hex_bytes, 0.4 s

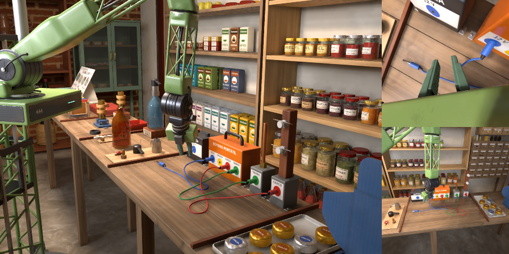R -17 440 1346, 13 90 42, 95 0 -31, 26. Base. Camera 501, 0 24 97, 100 0 0

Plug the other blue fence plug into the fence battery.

7F56668439787E64ACBF3800800800
